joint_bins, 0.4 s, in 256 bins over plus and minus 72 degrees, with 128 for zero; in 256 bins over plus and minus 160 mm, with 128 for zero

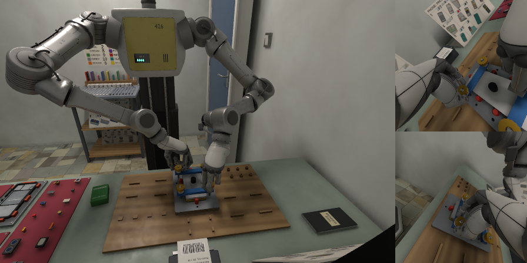R joints 70 29 -108 107 35 -25 37, 463 83 78, 1 -1 -100, 8 100 -1, 24, tips 15 30 134, 25 69 135, 6 71 136, -11 43 69. L joints 24 46 -53 111 25 -56 38, 576 186 79, -1 -1 -100, -89 45 1, 26, tips 15 -29 134, 25 -71 135, 6 -71 135, -11 -44 68. Torso joints 841. Base. Camera 1088 64 544, -88 14 -45, 15 99 1

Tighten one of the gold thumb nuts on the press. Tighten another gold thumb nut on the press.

98 128 153 136 93 78 173 17 129 141 125 127 125 127 128 124 126 128 128 126 151 144 107 122 183 158 66 14 129 115 123 127 135 126 128 135 125 128 128 124 127 128 128 128
